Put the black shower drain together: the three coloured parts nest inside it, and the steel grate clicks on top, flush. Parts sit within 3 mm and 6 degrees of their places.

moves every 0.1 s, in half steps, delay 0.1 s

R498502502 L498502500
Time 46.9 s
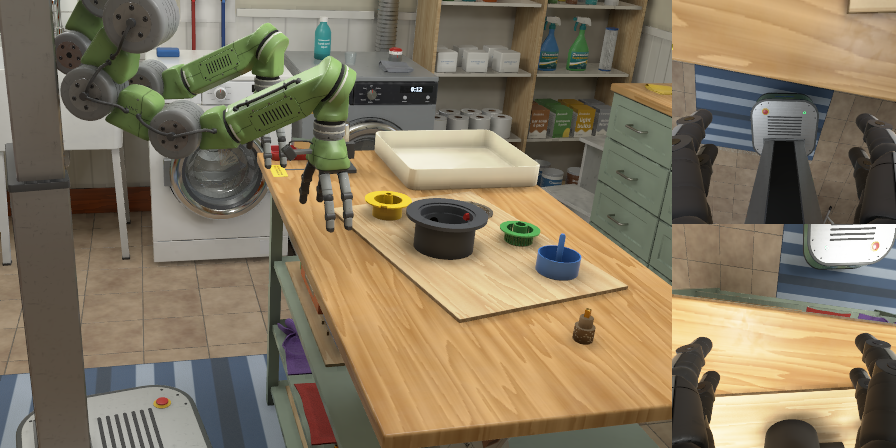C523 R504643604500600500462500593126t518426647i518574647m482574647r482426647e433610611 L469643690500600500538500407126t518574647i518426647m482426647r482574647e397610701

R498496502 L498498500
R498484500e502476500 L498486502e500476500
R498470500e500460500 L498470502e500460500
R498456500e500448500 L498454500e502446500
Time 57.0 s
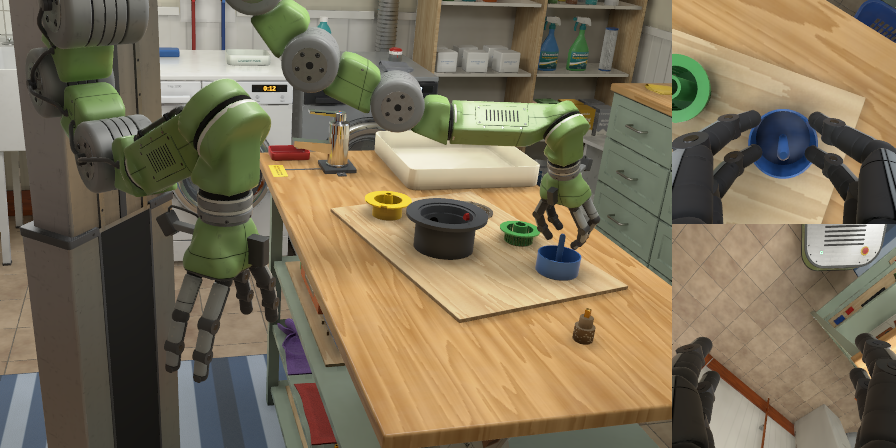C523 R476621447500600500545500589126t518426647i518574647m482574647r482426647e433586509 L627653611525594523568500427043t518530647i518471647m482471647r482529647e534588605

Lm500507501r500493501
Lm500509499r500491499
Lm500510499r500490499
Lm500509499r500491499
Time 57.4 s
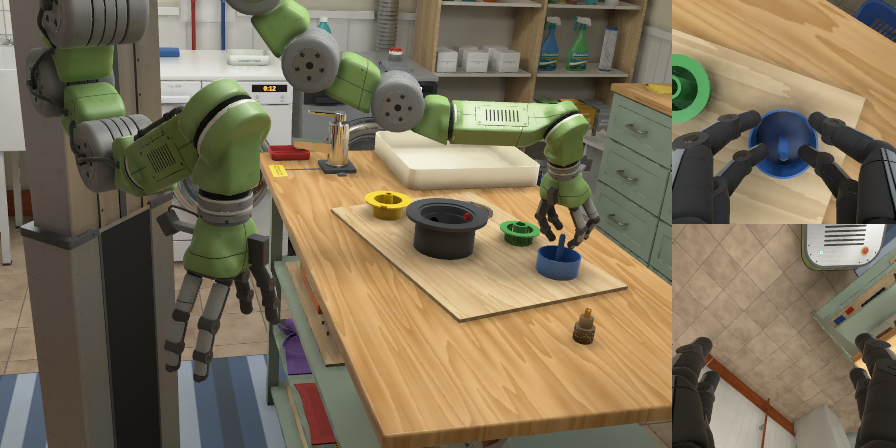C523 R476621447500600500545500589126t518426647i518574647m482574647r482426647e433586509 L627653611525594523568500427043t518530647i518471647m482481648r482519648e534588605

Lm500509499r500491499
Lm500509498r500491498
Lm500508498r500492498
Lm500510497r500490497
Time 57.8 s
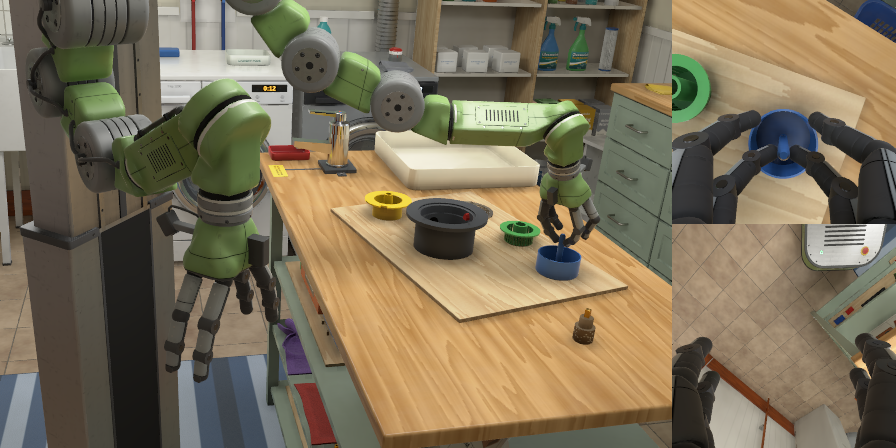C523 R476621447500600500545500589126t518426647i518574647m482574647r482426647e433586509 L627653611525594523568500427043t518530647i518471647m482488647r482512647e534588605

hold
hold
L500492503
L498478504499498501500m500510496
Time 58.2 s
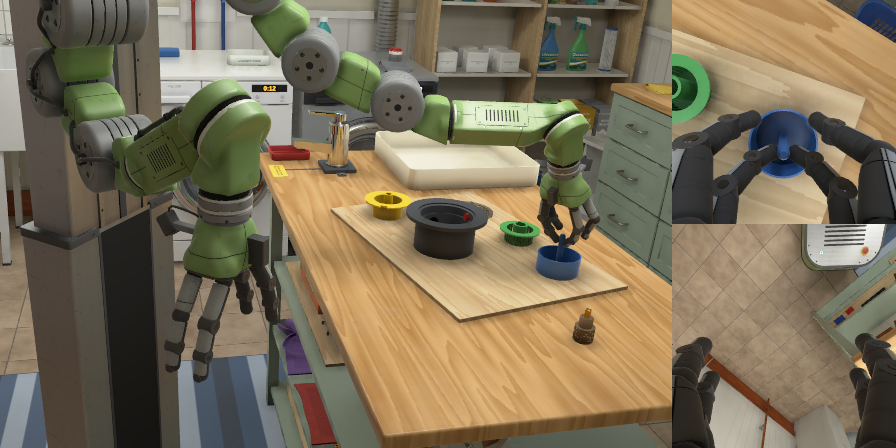C523 R476621447500600500545500589126t518426647i518574647m482574647r482426647e433586509 L627653611525594523568500427043t518530647i518471647m482488648r482512648e534588605

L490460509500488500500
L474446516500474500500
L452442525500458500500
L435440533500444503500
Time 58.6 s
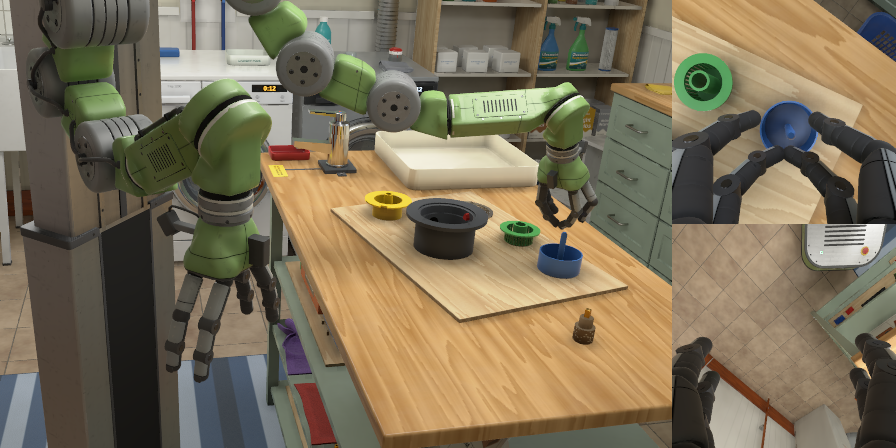C523 R476621447500600500545500589126t518426647i518574647m482574647r482426647e433586509 L623643613522594526577499436043t518530647i518471647m482494645r482507646e533588605

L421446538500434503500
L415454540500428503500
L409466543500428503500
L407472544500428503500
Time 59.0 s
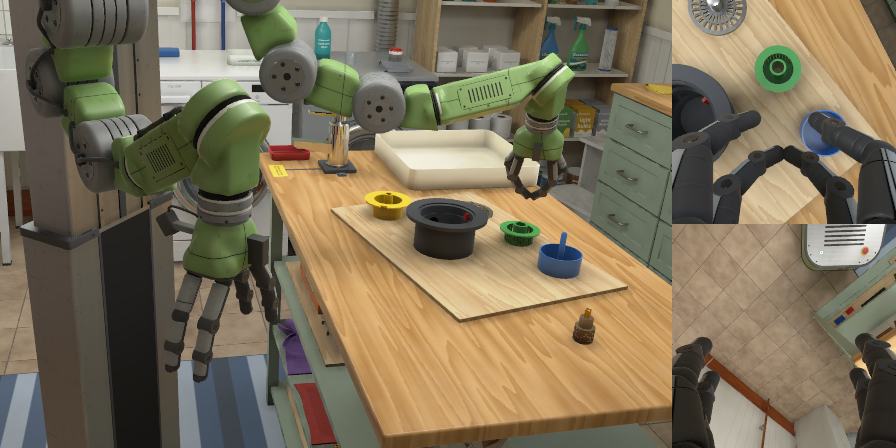C523 R476621447500600500545500589126t518426647i518574647m482574647r482426647e433586509 L603630622506594533599499485043t518530647i518471647m482494645r482507646e524590607

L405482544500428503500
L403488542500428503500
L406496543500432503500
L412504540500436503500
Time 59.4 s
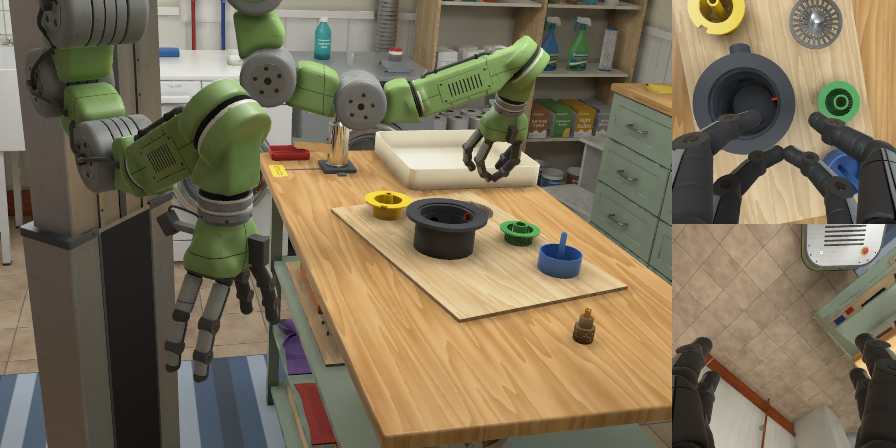C523 R476621447500600500545500589126t518426647i518574647m482574647r482426647e433586509 L582626630490594532594499535043t518530647i518471647m482494645r482507646e515589610

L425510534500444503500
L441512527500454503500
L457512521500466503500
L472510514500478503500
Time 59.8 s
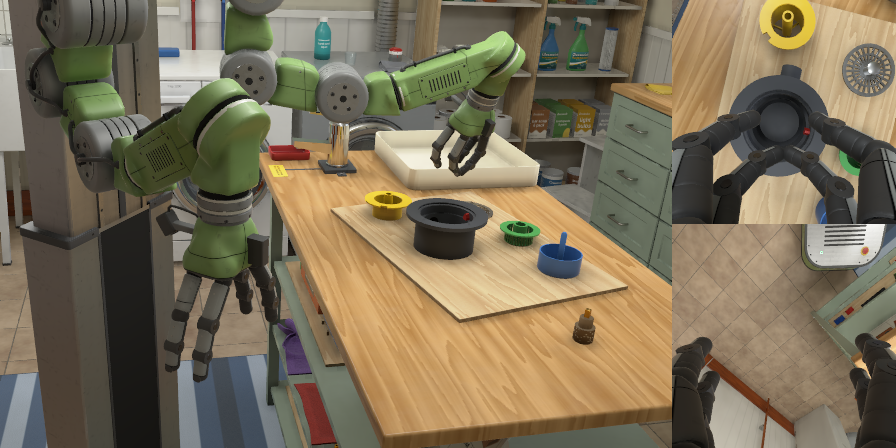C523 R476621447500600500545500589126t518426647i518574647m482574647r482426647e433586508 L568627635480594526577499564043t518530647i518471647m482494645r482507646e507587613

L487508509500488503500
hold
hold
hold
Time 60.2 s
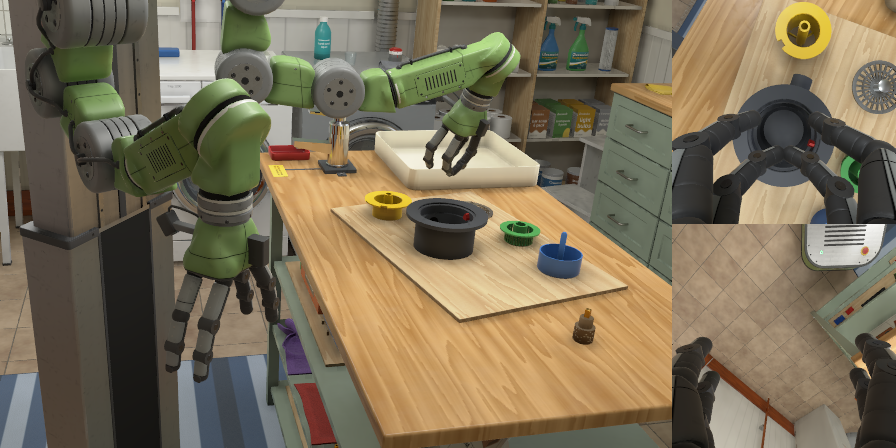C523 R476621447500600500545500589126t518426647i518574647m482574647r482426647e433586508 L566628636477594525573500568043t518530647i518471647m482494645r482507646e507585613

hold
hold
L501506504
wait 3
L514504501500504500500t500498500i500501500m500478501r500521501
